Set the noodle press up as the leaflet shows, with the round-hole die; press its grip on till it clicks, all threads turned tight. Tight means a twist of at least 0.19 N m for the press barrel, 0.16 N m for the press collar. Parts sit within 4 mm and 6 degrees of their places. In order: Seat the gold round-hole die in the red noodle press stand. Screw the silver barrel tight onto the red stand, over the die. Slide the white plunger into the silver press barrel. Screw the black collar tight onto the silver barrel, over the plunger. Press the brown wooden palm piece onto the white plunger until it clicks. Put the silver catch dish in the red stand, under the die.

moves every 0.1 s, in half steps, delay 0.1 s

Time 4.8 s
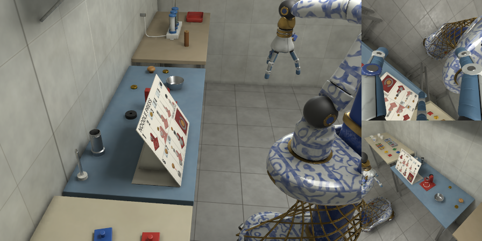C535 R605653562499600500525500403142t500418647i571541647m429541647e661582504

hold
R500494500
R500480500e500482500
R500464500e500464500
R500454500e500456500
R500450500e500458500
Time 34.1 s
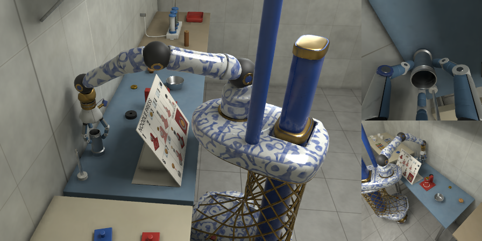C535 R411709524500600500552500415045t500474647i529516647m472516647e482611505

R502486501t500519490i474485487m527484487
R504470505500498500500t500519491i475486488m525486488
R517458522500496500500
R531448543
R548446565500496500500e525438515
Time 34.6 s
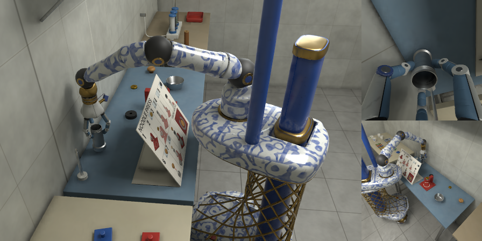C535 R414703527500600500554500416041t500476646i527515646m474515646e484606505

R559448579e530436523
R565450587499496498500e530438531
R567450593499494498500e532440537
R567452593
R567454593502496499500e538444558
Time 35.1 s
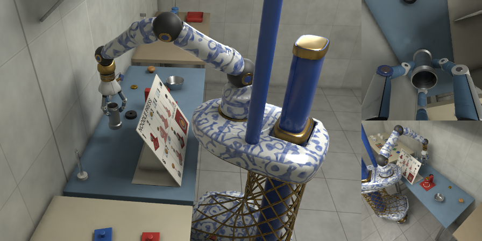C535 R431689549499600500557500418041t500476646i527515646m474515646e492589512

R569456592501496498500e545442576
R569456592499496498500e551444587
R569458592500494500500e555450588
R569462594500494500500e557460581
R573464593e557468573
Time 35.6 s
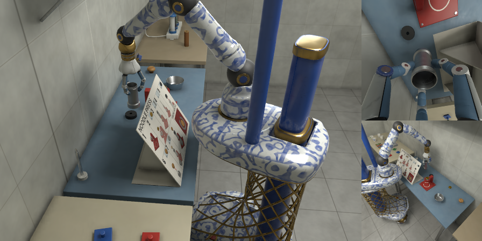C535 R450679573499600500561500421041t500476646i527515646m474515646e505574532

R575468591499496498500e558476568
R577474590e560480568
R578482588500496500500t500517493m525485488e559486564
R576492582500496500500e555490559
R571500571e551496554
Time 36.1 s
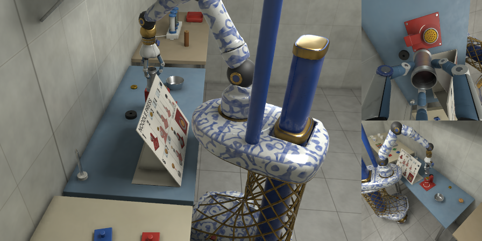C535 R470672597500600500564500423041t500475646i527515646m474515646e521567551

R550506548500498500500e537502539
R526510526e520504525
R511506509e508502512
hold
hold
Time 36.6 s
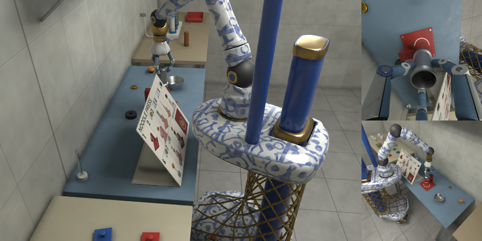C535 R480674606500600500565500424041t500475646i527514646m474514646e529567560

hold
R500502508498500499500e503508516
R500504515496500499500e505514530
R500506513496500499500e505510526
R501508502e505506515
R500510500e503506510
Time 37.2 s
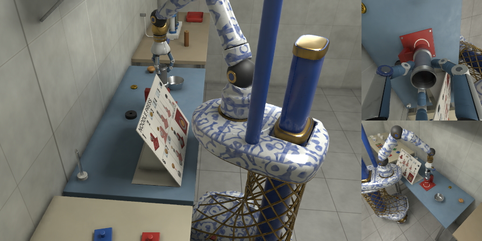C535 R480675608501600497565497424041t500475646i527514646m474514646e530569565

R500512500e503506510
R500510500e503504512
R499512498e503504512
hold
R499510498
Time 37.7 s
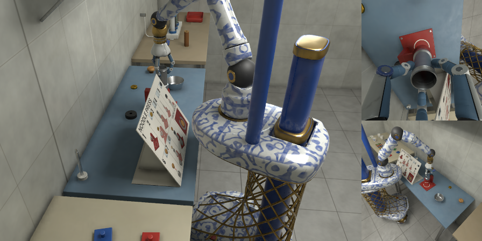C535 R480677608500600497565498424041t500475646i527514646m475514646e531570567

hold
hold
R499510498500548500500t500516493i476488489m522487489
R499510498500594500500t500514494i478488490m521487490
R500508500500612500500i478490490m519487491
R505504503499616498500t500513495i479490492
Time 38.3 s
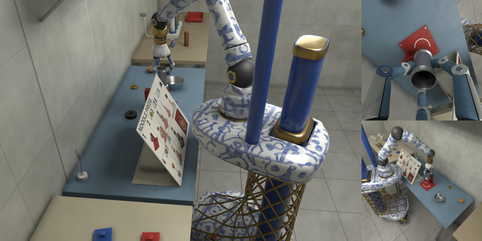C535 R479678607499600497527497404041t500476646i527515646m475516646e530570566

R502504506499616498500t500511496i480488492
R501504504502614499500
R501504504502614499500t500510496i480489492m519486491
R501504504502614499500
R499504504502616499500i479491492m517486492
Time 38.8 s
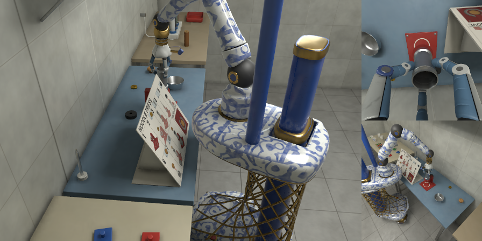C535 R481678607497600499429497430041t500476646i529514646m476516646e527568560

R499504504502616499500e474502474
R499504504500614500500i477493492m514486493
R499504504502616499500
R497504505502618499500
R497504505502616499500i477496492m513488493
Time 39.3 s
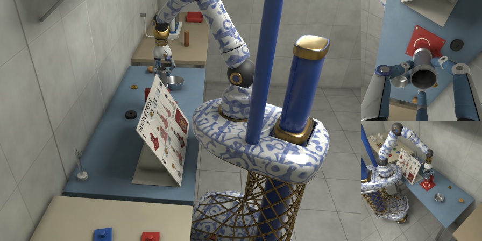C535 R481678607499600502404498529041t500473646i530512646m477514646e521568554

R497504505502616499500
R497504505502616499500
R497504505502614499500
R498504507502616499500t501515495i480496494e465516475
R498502507502616499500
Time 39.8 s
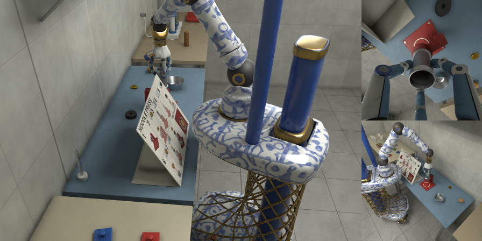C535 R480679606501600501479499598041t500472647i527512645m474511646e515570548

R498502507504616499500t501515495i482496495m517493493
R498504507504616499500
R498504507502614499500t501515495i485494495m519493493
R498504507502614499500
R498504507501614498500t501515495i486492494m521493492
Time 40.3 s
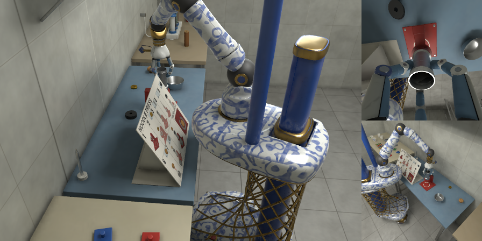C535 R480679607502600499576499566042t500472647i524514646m471510646e506575543

R498504507501616498500
R498504507502616499500e465530481
R498504507502614499500
R498504507501614498500i486489494m522492491
R500504506499616498500
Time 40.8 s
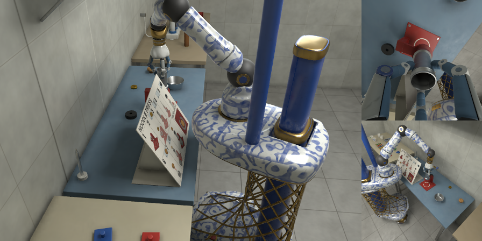C535 R480679607501600497594498466041t500475646i525515646m472514646e499581538

R499506504500610500500t500509497i489491496m517492494
R499504504502576499500t500502499i495497498m505496498
R499504504502532499500t500499500i499500500m498498500
R499504502500494500500t500498500i499501500m497499500
R499504502500466500500t500497500i500501500
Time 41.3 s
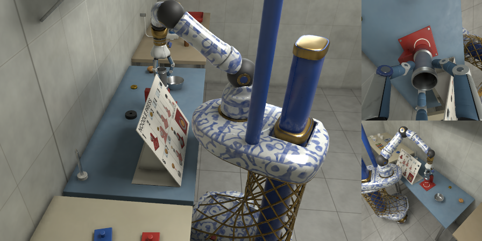C535 R480679608500600497554498416044t500475646i528516646m471515647e494586535

R501500502500430500500t500496500m498500500
R502498499500400500500t500492500i504501499m496503500e519480513
R502498499500386500500t500491501i505502500m496505500
R502498499499382502500i504501500m497506499
R502498499499384502500i501500501m499502500
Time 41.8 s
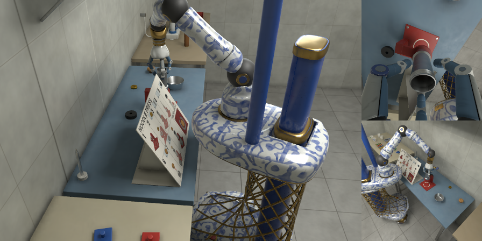C535 R480679608502600498598497481057t500465646i531519646m466518647e498582538

R502498499500384500500m502500500
R502498499500384500500t500499500
R502500499500384500500m502499500
R502500499500382500500e525482515
R500500500498382501500
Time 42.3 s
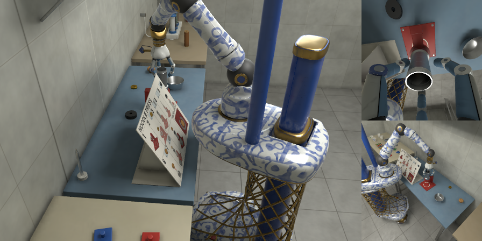C535 R480679608503600501561497579059t500463647i532518647m467519647e506575543

R500500500498384501500
R501500502499384502500
R500498500499384502500
R502498499500384500500
R502500501500382500500
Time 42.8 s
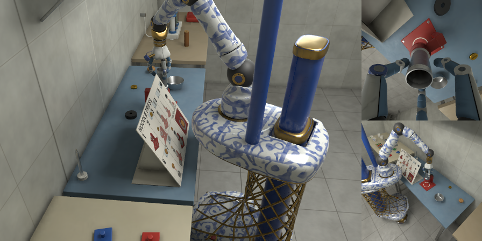C535 R480679608500600503457498590059t500463647i532518647m467519647e514571549

R500500500500384500500
R500500500498384501500
R502500499498384501500e518498520
R501500502498382501500
R500500500500384500500
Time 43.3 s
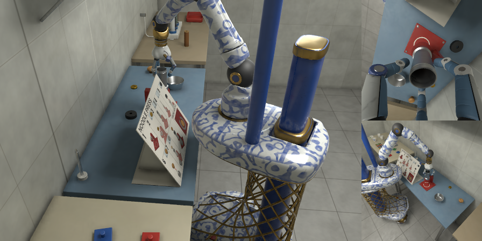C535 R480679608498600501400498502059t500463647i532518647m467519647e521569555

R500498500500382500500
R501498502499384498500
R501500502499384498500
R500500500500384500500
R502500499500382500500
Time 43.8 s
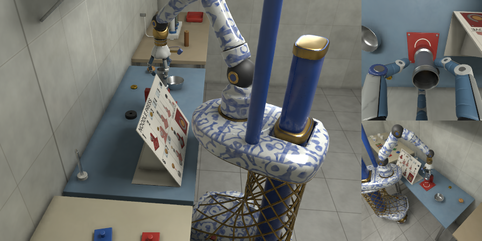C535 R480679608499600500453499412059t500463647i532519647m467519647e526569561

R502500499500382500500t500503500i497498500m502499500
R500500500500382500500t500506500i495497500m504498500
R500500500500388500500i495497500m504498500
R500500500500420500500t500506500i495497500m504498500
R500500500501452502500t500506500i495497500m500501500
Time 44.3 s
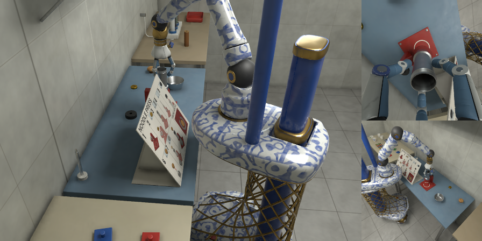C535 R480679608500600499554499416050t500468647i527516647m469518647e531570566

R500500500501478502500t500506500i495497500m500501500
Rt500506500i499499500
Rt500506500i500500499
Rt500503499i494497498m505498499
R502500499500508500500t500507497i486492495m512493497
R502500499499548498500t500509495i483490493m515491495
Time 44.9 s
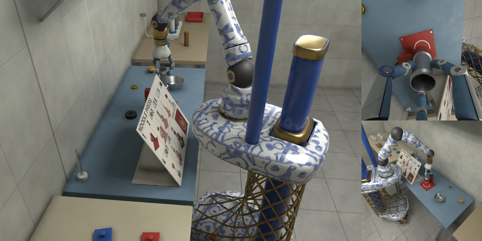C535 R480679608500600500565500424044t500476647i525515647m468518647e532570567

R500500500499590498500i485492494
R498500501502610499500t500510496i484493494m515492495
R498498499502614499500t500511496i481493492m516490494
R496498499502614499500t500512495i478491490m517488493
R494500502500614500500i477492490m517487493
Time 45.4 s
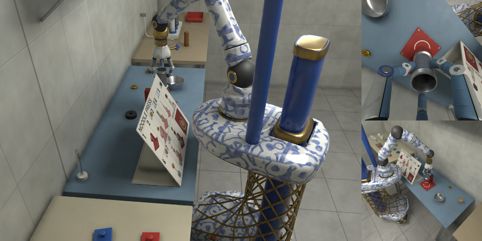C535 R481680608500600500494500400042t500477646i525513647m471519646e529569564

R494498502500614500500m515487494
R493498504502614499500i476494490
R491498505502614499500
R492498507502616501500i474495490m512488494
R492500509502614501500
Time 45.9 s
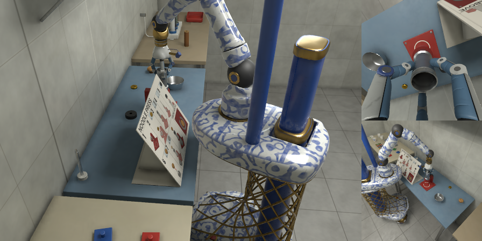C535 R481680607501600499410500456041t500476646i528511647m473517646e524569559

R492498509502614499500t500515494i473497490m511489495
R493498510502614499500e472506477
R493500512504614499500
R493498512504616499500i477492490m515492494
R496498514504616499500
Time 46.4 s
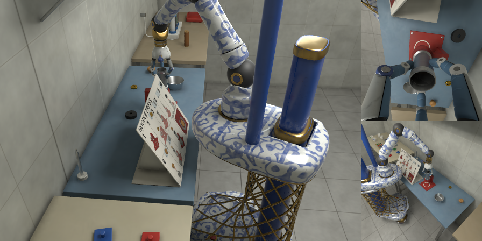C535 R480680606501600499418501557041t500474647i526511647m473514645e518570553

R498498513504614501500i479492491m516494494
R500498513504616501500i478495492
R500498513502616499500
R501498510502614499500
R501500510504616499500
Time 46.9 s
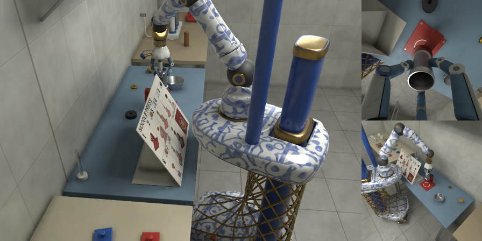C535 R480680606500600499511501599042t500472647i526508646m472514646e512572548

R503498510504616499500
R502498508502616499500e467518474
R502500508502614499500i481493492m518493493
R504500505501612498500
R504498505501616498500
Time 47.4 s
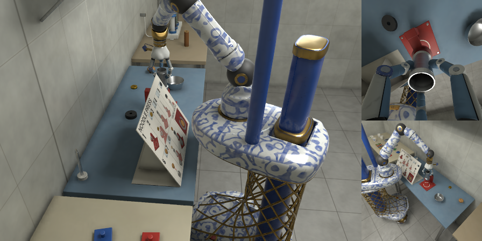C535 R480680607499600499592501538041t500474647i524511646m470514646e505576542

R503498503501614498500
R503500503501612498500
R502500501500614500500
R500498500500608500500t500511496i486492494m515493495
R500498500500572500500t500503499i495497499m505497499
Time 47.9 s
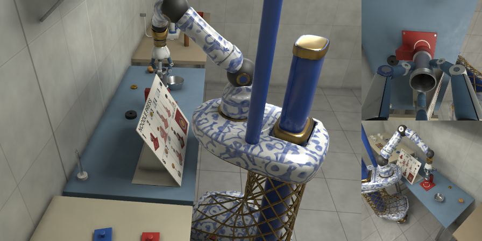C535 R480680608500600500577500437041t500476646i525512647m471516646e497582536

R498498501500530500500t500499500i499500500m499499500
R498500501500494500500t500498500i499500500m498499500
R500500500500464500500t500497500i500501499m497499500
R500500500500428500500t500497500m497500500e514488511
R500500500500398500500t500493500i504503499m495503500
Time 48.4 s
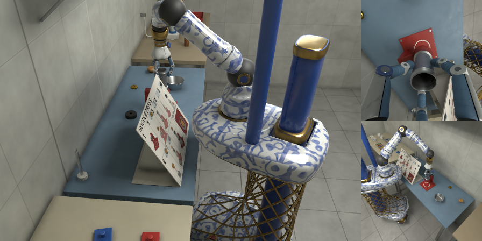C535 R480680608500600500562500422046t500473647i528513648m469516646e496583535

R500500500500384500500t500491500i506505499m494504500
R502498499500382500500i505505500m497503500
R502498501500382500500i502503500m500501500
R501498502498382501500m502500500
R500500500498384501500m503499500
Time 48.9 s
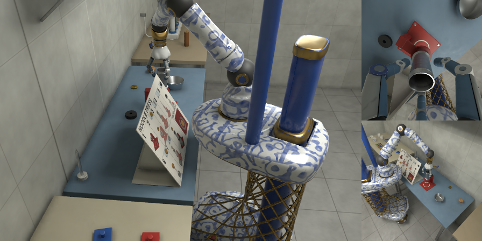C535 R480680608500600500599500514061t500463647i533518647m464520646e503577541

R500500500501384502500m503499500
R502498499501382502500
R502498499498382501500
R500500500498384501500
R499500502500384500500
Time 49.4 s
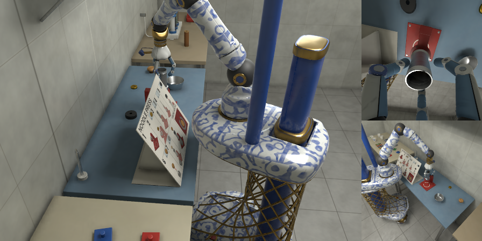C535 R480680608500600500531500595059t500463647i532518647m467519646e511573547

R502500501500384500500e517494516
R502500499498384501500
R500500500498384501500
R501500502500384500500
R500500500500382500500
